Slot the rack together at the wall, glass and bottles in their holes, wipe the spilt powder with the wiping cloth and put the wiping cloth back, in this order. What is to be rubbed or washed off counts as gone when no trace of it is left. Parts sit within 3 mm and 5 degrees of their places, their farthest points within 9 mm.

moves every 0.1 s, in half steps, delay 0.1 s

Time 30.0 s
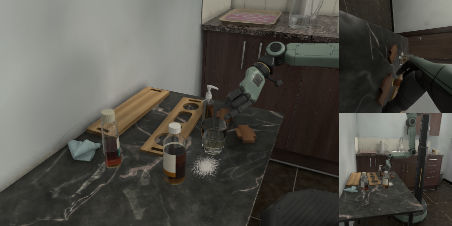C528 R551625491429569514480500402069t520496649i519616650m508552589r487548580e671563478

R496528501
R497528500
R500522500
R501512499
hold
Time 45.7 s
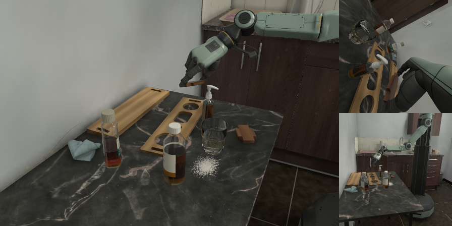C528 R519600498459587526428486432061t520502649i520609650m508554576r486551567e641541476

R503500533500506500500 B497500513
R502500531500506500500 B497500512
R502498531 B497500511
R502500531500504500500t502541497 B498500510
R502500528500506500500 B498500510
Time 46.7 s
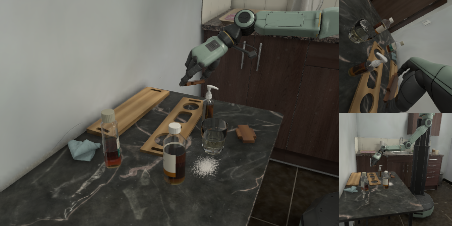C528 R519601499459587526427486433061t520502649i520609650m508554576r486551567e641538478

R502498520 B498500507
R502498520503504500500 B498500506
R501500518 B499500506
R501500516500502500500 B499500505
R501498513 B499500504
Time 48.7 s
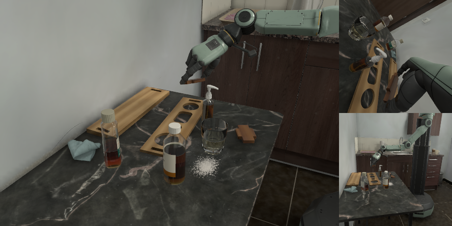C528 R520601503460587527426486435061t520502649i520609650m508554575r486551567e641538479

R507498502 B505500498
R506500503500498500500 B506500498
R507502502 B506500497
R508500503 B506500497
R510500504 B507500497
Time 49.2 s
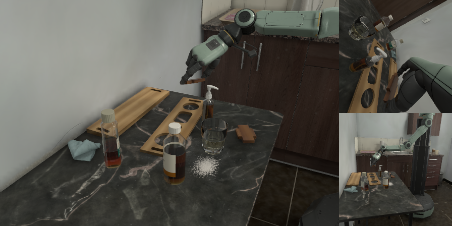C528 R520601503460587527426486434061t520502649i520609650m508554575r486551567e641539477

R510498504500498500500 B508500497
R508498503 B508500496
R508500503 B508500496
R511502503 B509500496
R513500505500498500500 B510500496
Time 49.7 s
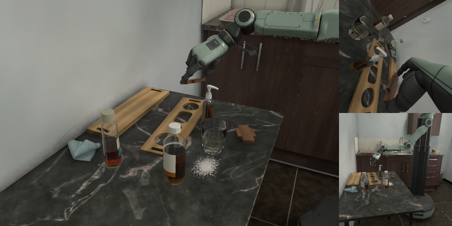C528 R520601504460587527425486435061t520502649i520609650m508554575r486551567e640541475

R514498503 B510500495
R513500502 B510500495
R513500502500498500500 B511500495
R513498505 B511500495
R514500503500498500500 B512500495
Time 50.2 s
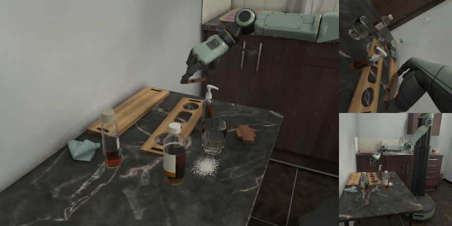C528 R520600504460587528425486435061t520502649i520609650m508554575r486551567e639543472

R514500503 B512500495
R514500503500498500500 B513500494
R515500505500498500500 B513500494
R517500506500498500500 B513500494
R517500503499498499500 B514500494
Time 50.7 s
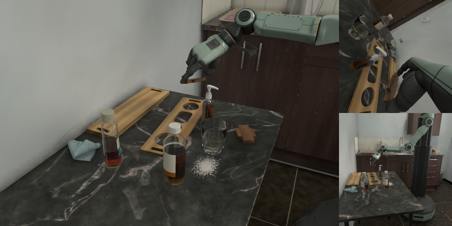C528 R520600504460587528425486435061t520502649i520609650m508554575r486551567e638545469

R517500503500498500500 B514500494
R517500503500496500500 B514500494
R518500505 B515500493
R517498506500498500500 B516500493
R518500505500498500500 B515500493
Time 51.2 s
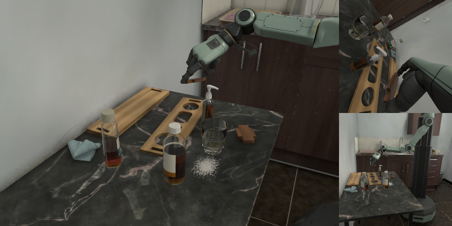C528 R520600505460587527425486435061t520502649i520609650m508554575r486551567e635547465

R518500502500498500500 B515500493
R518500505500498500500 B516500493
R520500506500496500500 B517500493
R520500503 B516500493
R520500503500498500500 B516500493
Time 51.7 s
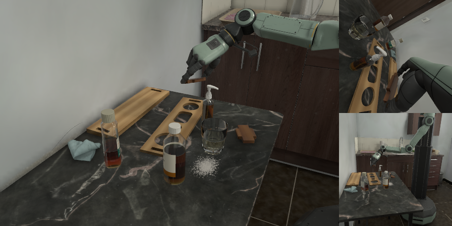C528 R520600504459587527425486435061t520502649i520609650m508554575r486551567e633549461

R521500505500498500500 B517500493
R520498506500496500500 B517500492
R518500505 B517500492
R520502503499498499500 B517500493
R521500502499496499500 B517500493
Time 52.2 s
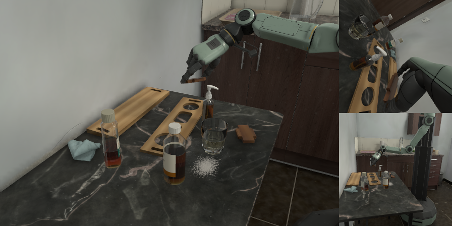C528 R520601504460587527425486435061t520502649i520609650m508554575r486551567e629551456

R521498505 B517500492
R521500508500498500500 B518500492
R520500506500498500500 B518500492
R520500503501496499500 B518500492
R520500503 B517500492
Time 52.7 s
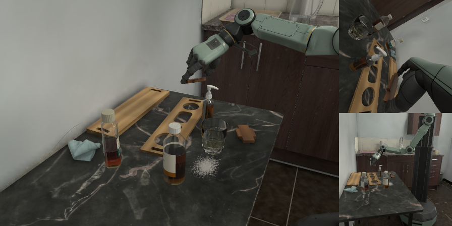C528 R520600504460587527425486435061t520502649i520609650m508554575r486551567e625552452

R520500503500498500500 B517500493
R521500502500496500500 B517500493
R521500505500496500500 B518500492
R520500506 B518500492
R520500503499498499500 B517500492
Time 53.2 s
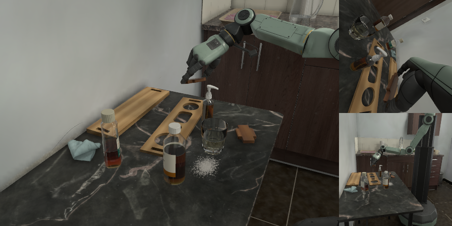C528 R520600504460587528425486435061t520502649i520609650m508554575r486551567e621553448

R520500503500496500500 B517500493
R521500505500496500500 B517500493
R520500503 B517499493
R518498505500498500500 B516499492
R520500503500496500500 B516500494
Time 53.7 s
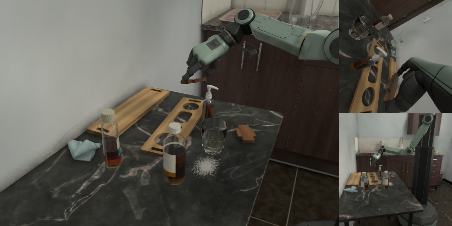C528 R521600504460587528425486435061t520502649i520609650m508554576r486551567e616554444

R518500502500496500500 B516500495
R518500502 B516500493
R518500505500498500500 B516499492
R518500505 B516499493
R517500503500496500500 B515500495
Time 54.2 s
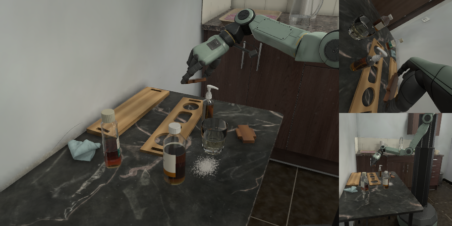C528 R521600504460587528425486436061t520502649i520609650m508554575r486551567e612555440

R516500499 B515500495
R517498500499498499500 B515500494
R517500503499498499500t501541497 B514500493
R515500505500496500500 B514500494
R517500506 B514500494
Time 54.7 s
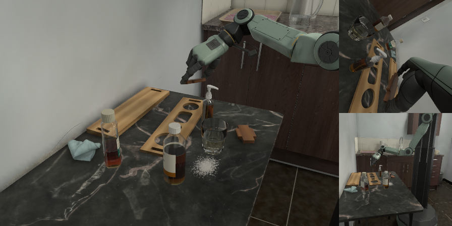C528 R520600503459587527426486435061t520502649i520609650m508554575r486551567e607555437

R515500505500498500500 B513500494
R514500500 B512500494
R514500500500498500500 B512500495
R514500503500498500500 B512500495
R513498502500498500500 B512500495
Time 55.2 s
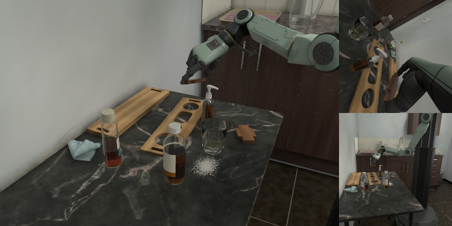C528 R520601503460587527425486435061t520501649i520609650m508554575r486551567e603555435

R513498502 B512500495
R513500502500498500500 B511500495
R511500503 B510500496
R511500503500498500500 B510500496
R510498502 B509500496
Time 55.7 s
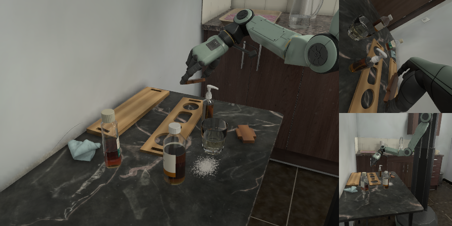C528 R520601503459587527425486435061t520501649i520609650m508554575r486551567e599555433

R510500502501498499500 B509500496
R510500502 B508500496
R508500500500498500500 B508500497
R508498500 B507500497
R506498500500498500500 B507500497
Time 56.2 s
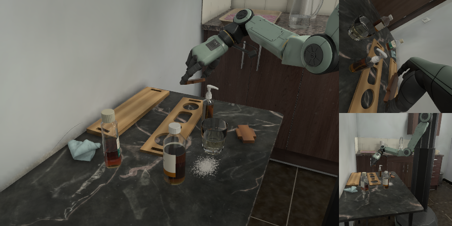C528 R520600503460587528426486435061t520501649i520609650m508554575r486551567e597555432

R506500500 B506500497
R506500500 B506500498
R506500500 B505500498
R506500500500498500500 B504500498
R506500500 B504500498
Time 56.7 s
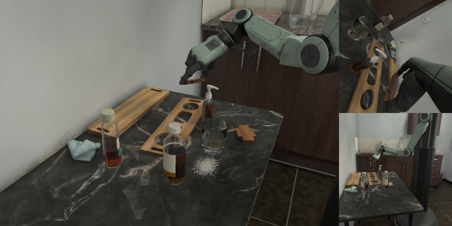C528 R519601502460587527426486434061t520501649i520609650m508554575r486551567e595555431

B503500499
B503500499
R501500499
Rt503541497 B502500499
hold
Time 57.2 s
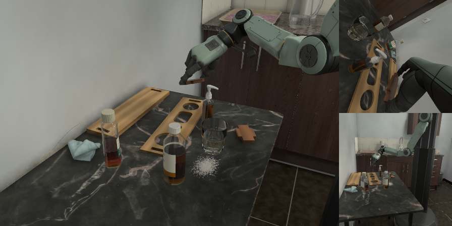C528 R519601502460587527426486435061t520501649i520609650m508554576r486551567e594555430

R501498499500498500500
hold
hold
hold
R500498500
Re500508500
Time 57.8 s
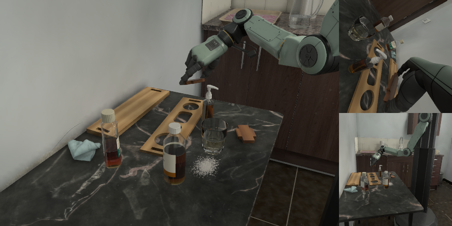C528 R519600502459587527426486434061t520501649i520609650m508554575r486551567e593555430

Re500516500
Re500522500
Re499524501
R500498500e500528503
Re498532504
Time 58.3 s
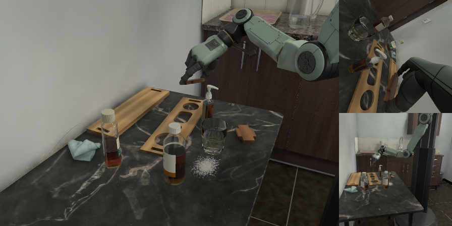C528 R519600502459587527426486434061t520501649i520609650m508554575r486551567e593561431

Re498536504
Re497538506
Re497538508
Re497538508
Re497536508
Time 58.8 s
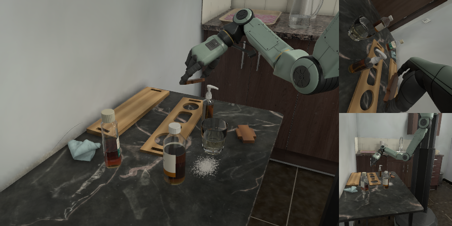C528 R519600502459587527426486434061t520501649i520609650m508554575r486551567e593572432

Re497534508
Re496532510
Re496530510
Re497526508
R500502500e497520506
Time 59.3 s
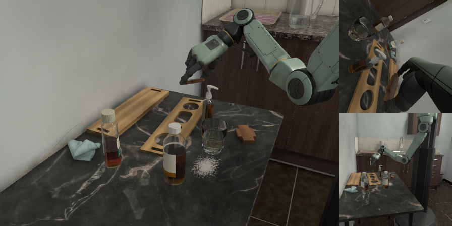C528 R519600502459587527426486434061t520501649i520609650m508554575r486551567e592580435

Re498514504
hold
hold
hold
hold
R486500494494504497500
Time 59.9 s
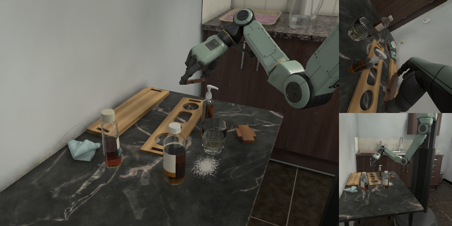C528 R519600502459587527426486434061t520501649i520609650m508554576r486551567e592582435

R471500489487510495500
R461500488480516494500
R458502485475520491500
R458504485472522491500
R457508483472522494500
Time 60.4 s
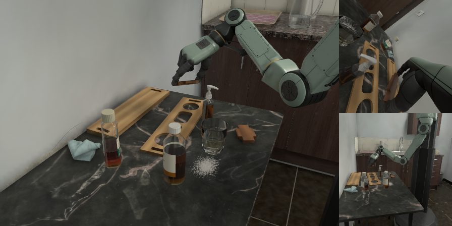C528 R511601498468593516417481447061t520501649i520609650m508554575r486551567e586580437

R454510481473522495500
R452512479472522494500
R448514478472522494500
R445514477473522495500
R441514473473522495500
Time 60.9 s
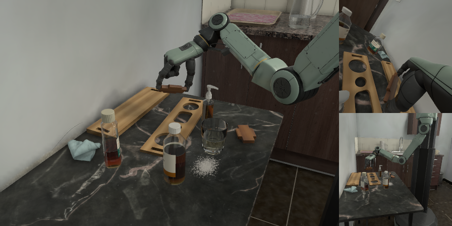C528 R497605492476597496407476472061t520501649i520609650m508554575r486551567e580578437

R440516472472524496500
R438518470472524496500
R437518469473522495500
R434516469473522495500
R431516469470524495500
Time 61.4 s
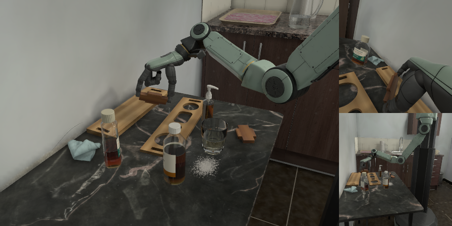C528 R480609483478594475403477500061t520501649i520609650m508554575r486551567e573576436

R431516469470524495500
R431514469473522495500
R430512467473522495500
R430512467473522495500
R431510471473522495500
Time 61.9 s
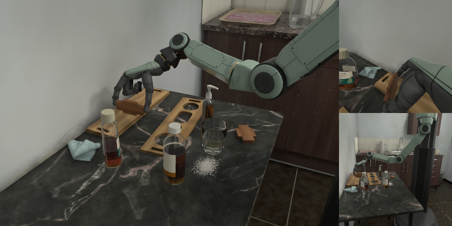C528 R461613474476585454404487526061t520501649i520609650m508554575r486551567e564572435

R434510474472522496500
R440512477475522497500
R448516483477520497500
R468522492484514498500
R484526498493508501500
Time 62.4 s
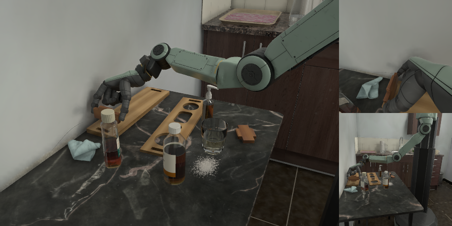C528 R444616467469573439411500545061t520501649i520609650m508554575r486551567e555566436

R496518501499504501500
hold
hold
hold
R497510497
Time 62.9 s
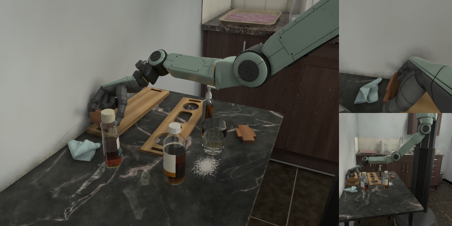C528 R443619467467572439412500547061t520501649i520609650m508554575r486551567e555565437

R494518497501500501500
R494520497
R497520497
R499524496e494500503
R497530491
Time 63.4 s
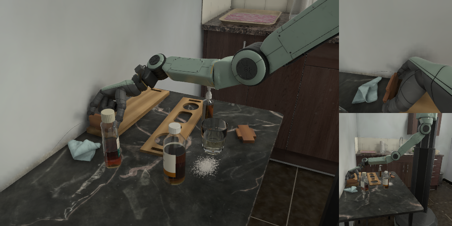C528 R442623467467572439412499547061t522501649i520609650m508554575r486551567e553564437

R496534487
R498536486t498541497
R496534487
hold
R499522490
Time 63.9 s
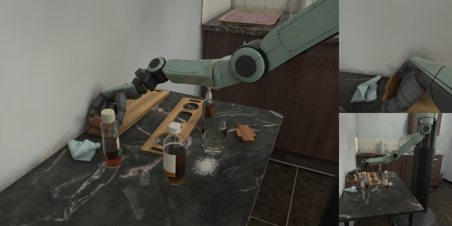C528 R441625467466572439412498547062t524500649i521608650m508554575r486551567e552562438

R502512493
R503500497
R506492500
R504492502t501542497
hold
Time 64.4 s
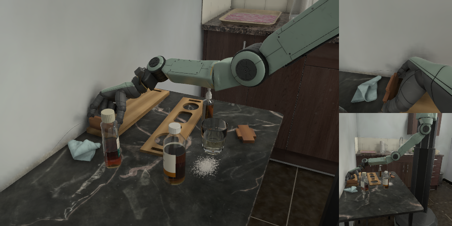C528 R442624466467573440412499547061t520501649i520609650m508554575r486551567e554565437

hold
hold
R503502503497500503500
R503504503494500503500
R501502501
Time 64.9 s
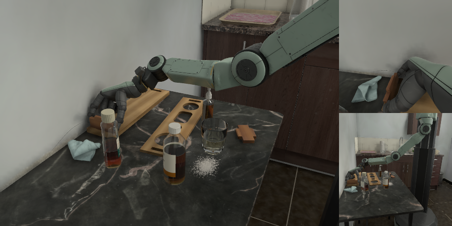C528 R442624467466571438412499547061t520501649i520609650m508554575r486551567e553564438

R500500500499500501500
Rt504542497
hold
Rt503532499i502471499
Rt500511501i500490501
Rt499500500i500501500
Rt500499500
hold
Rt500499500i501500500
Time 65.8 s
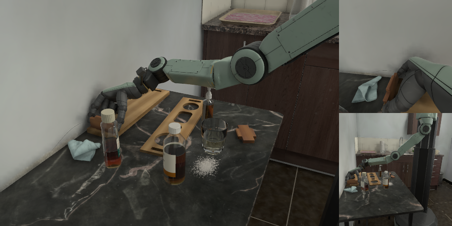C528 R442624467466570437412499547066t521498649i520611650m508554575r486551567e553564438

Rt500498500i500502500
Rt500496500i500506500m500499504r500499504
Rt499497500m500499507r500499506
Rt499499500m500500507r500499506
Rt499501500m500500507r500499507
R501502499i500499500m500500507r500499506
R503498497r500499505
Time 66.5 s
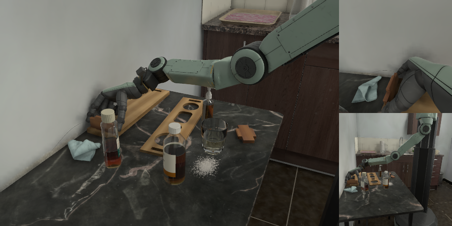C528 R442624467466570437412499547071t520495649i520617650m508553585r486550575e553564438

R503478497m500500504
R503458497r500499502
R509448495
R516442493500502500500
R521440491499504501500
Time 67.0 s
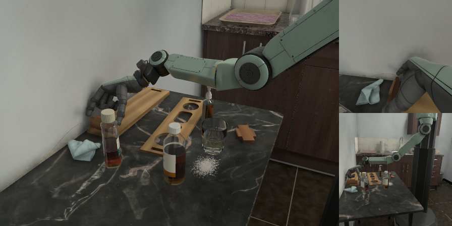C528 R444615466466570438412499548070t520495649i520616650m508553590r486548580e558569434

R530436488499506501500
R536432488499506501500
R541430485499506501500
R551430484497508503500
R563434482496508504500
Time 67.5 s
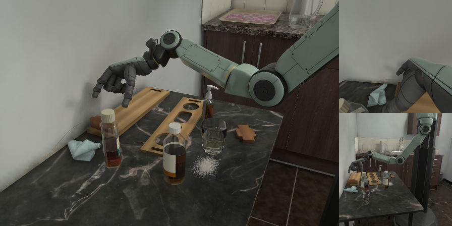C528 R453596463460570440416498554070t519495649i520616650m508553590r486548580e568579427

R573442481496510504500
R581448478497512506500
R591460474497514506500
R598472473496514504500
R600484471493514504500
